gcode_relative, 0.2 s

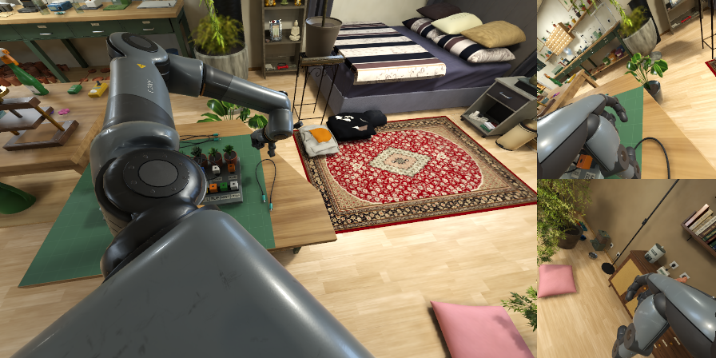R 392 -338 298, -1 0 -100, -20 -98 0, 28, tips 17 16 108, 27 77 109, 6 44 75, -13 40 67. L 480 424 86, 0 0 -100, -13 -99 0, 27, tips 17 -16 108, 27 -76 109, 6 -44 75, -13 -40 67. Base. Head 43 54. Camera 104 50 622, 42 40 -81, 68 -73 0

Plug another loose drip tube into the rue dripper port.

T1 G91 G1 X0.0 Y0.0 Z0.0 A0.0 B0.0 C0.0 S27.9
T2 G91 G1 X-6.0 Y-4.0 Z1.4 A0.8 B1.0 C3.3 S21.5
T2 M100 (thumb) 0.1 -5.7 0.0
T2 M100 (index) -0.6 5.4 0.0
